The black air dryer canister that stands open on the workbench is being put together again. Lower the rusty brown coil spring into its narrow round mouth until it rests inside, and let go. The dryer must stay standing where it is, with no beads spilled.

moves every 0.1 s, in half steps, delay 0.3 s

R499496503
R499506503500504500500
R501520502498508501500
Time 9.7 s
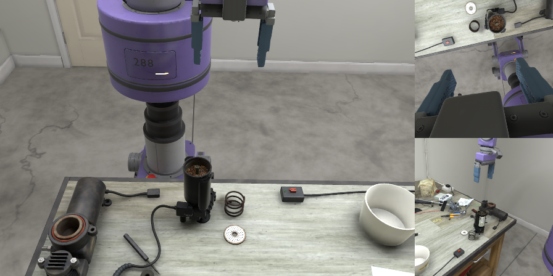C541 R512573381500600499400500504094e493481430

R503542501498516501500
R506562500496526501500
R508578500496532501500
R508584500494536502500
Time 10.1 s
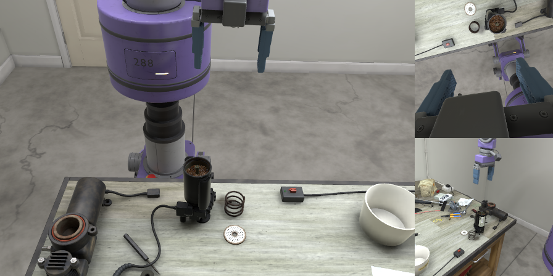C541 R513576381500600499400500508094e494483429

R508588500495536504500
R508588500495536504500
R509588501494536502500
R510588499494536500500
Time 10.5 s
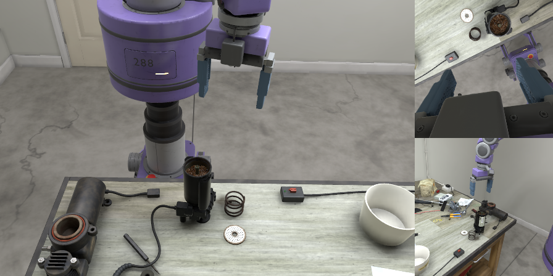C541 R515593380498600497405499532094e500491426

R508586500494536502500
R508586500494536502500
R509588501496536501500
R510588499494536502500
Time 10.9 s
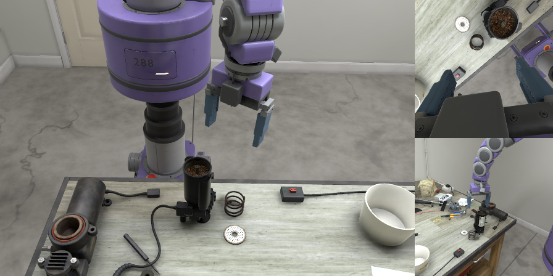C541 R517613380495600495417498556094e507504421

R510588499494532502500
R509588501496528501500
R506580500496520499500
R503570501497510499500
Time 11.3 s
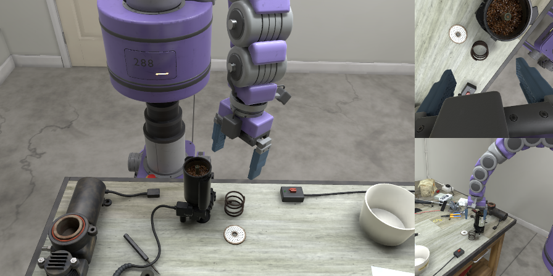C541 R519633379491599494435499576094e514520417

R501552502
R499536504
R499518504
hold
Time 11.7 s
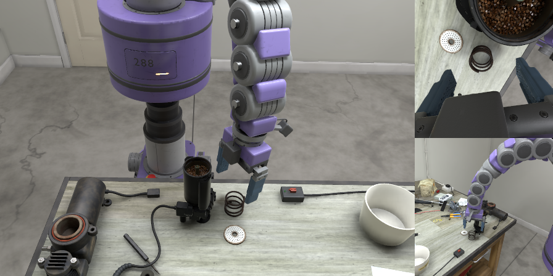C541 R521649379490599494445500583094e517535413

R498496501
hold
hold
hold
hold
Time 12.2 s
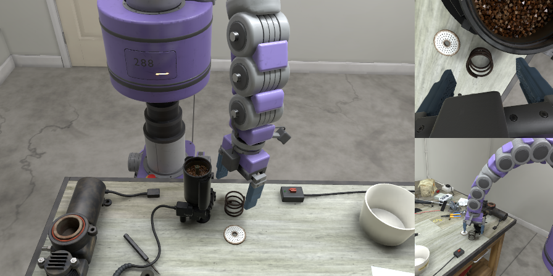C541 R521654379490599494445500583094e517540412

R496494501
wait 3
R500504500500500500478
R501512496
R501518496
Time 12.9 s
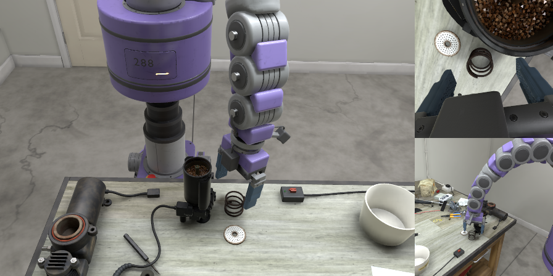C541 R521653379490599493445500583094e517539412

R501520496
R499518498
R498514501500500500496
R499508503
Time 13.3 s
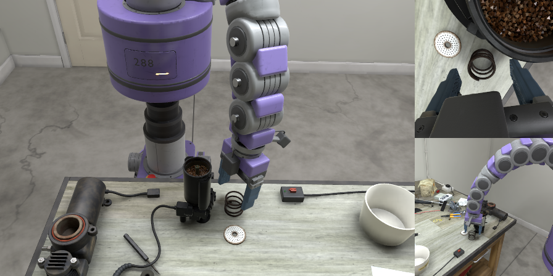C541 R521656378490599494444500583072e517542411

R499502503
hold
R496496501498500501468
hold
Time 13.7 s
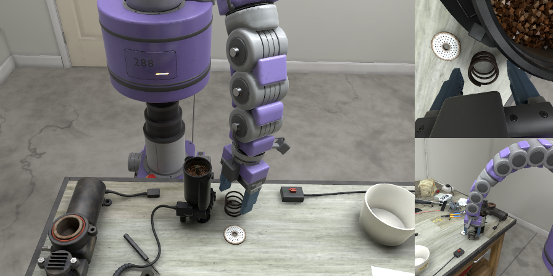C541 R521660377490599494445499583068e517546410

hold
hold
hold
hold
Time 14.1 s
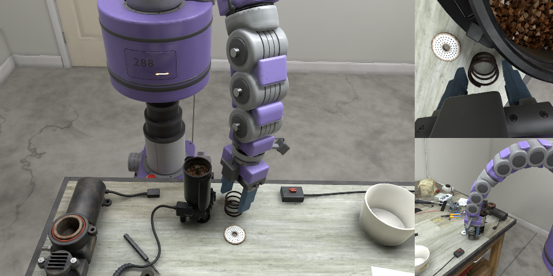C541 R521660377489599493445500583050e517546410

hold
R499498503499500498490
hold
hold
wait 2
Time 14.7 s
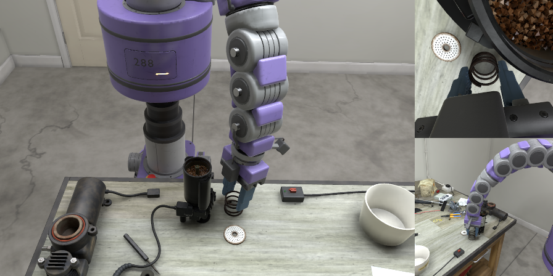C541 R521660377489599493445500583043e517546410

hold
R499484503
R499466503
R498440501
R498420501
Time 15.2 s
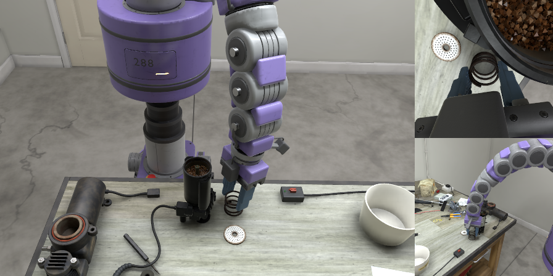C541 R521660377490599493445500583043e517546410

R496404499
R492398502503500501500
R488396502
R483396499
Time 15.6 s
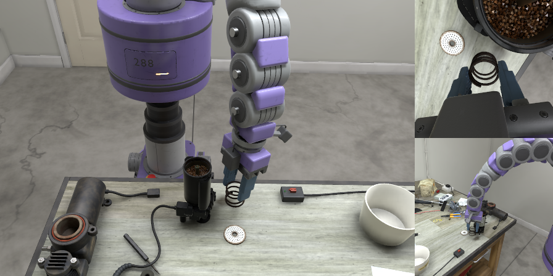C541 R521649377490599492445501583043e517536413

R475398499
R464404499
R442428495
R422458493
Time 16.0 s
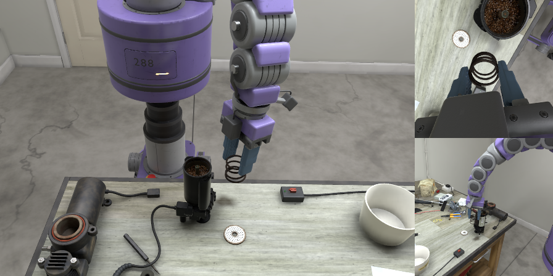C541 R519627377490599493445501583043e514518417

R422492493
R438512496
R462520499
R482520502
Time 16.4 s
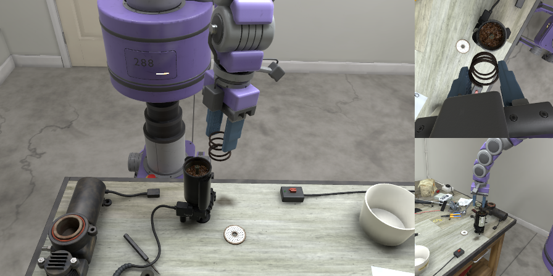C541 R508613376490599493444500583043e505507420

hold
hold
R499498503
R499498503
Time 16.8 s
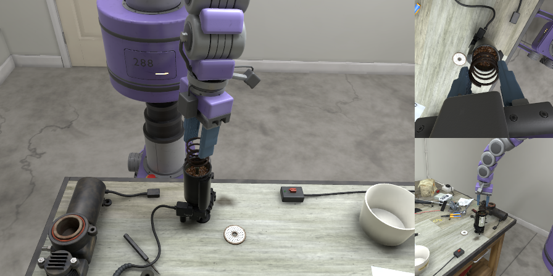C541 R499617375490599494444500583043e500509417

hold
hold
R499500503
R499504504
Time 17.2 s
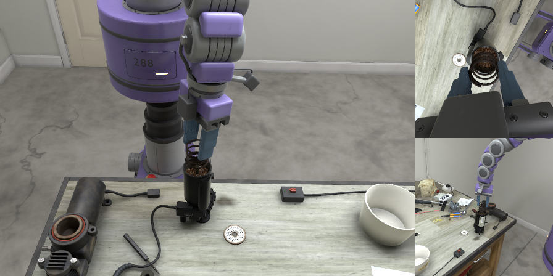C541 R499617375490599493444500583043e500509417

R497506505
R497508505
R499508504
R499508503
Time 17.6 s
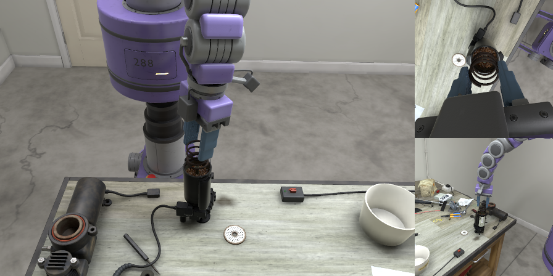C541 R500618375490599493445500583043e500510417

R499508503
R497508503
R497508503
R499508503
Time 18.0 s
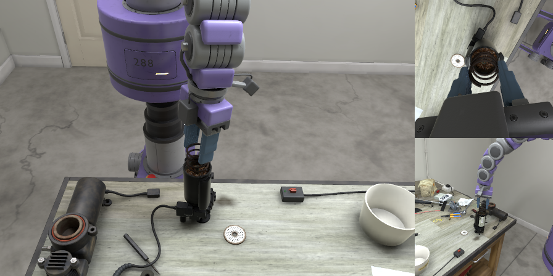C541 R500621375490599493444500583043e501511416

R498506501
R498506501
R499508503
R499508503
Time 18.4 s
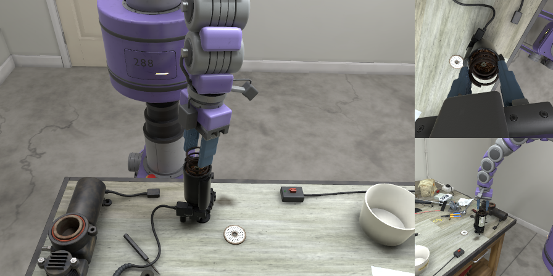C541 R500623375490599494445500583043e501513415

R498506501
R498506501
R499508503
R499508503
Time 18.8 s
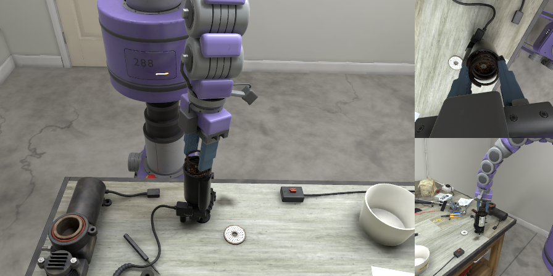C541 R500626375490599494445500583043e501515414

R498506501
hold
hold
hold
